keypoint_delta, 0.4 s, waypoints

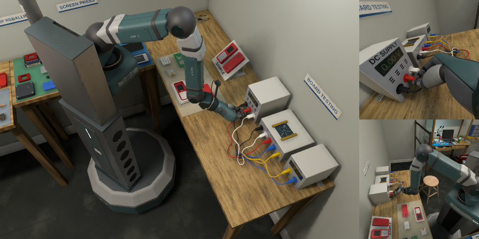R 256 1064 762, 76 52 39, 41 10 -91, 0, tips 14 38 125, 17 54 126, 7 45 63. Base. Camera 1908, -2 83 56, 100 2 0

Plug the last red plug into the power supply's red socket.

R499501501501499499501499499t501495499i500506499m500499510 B500500500
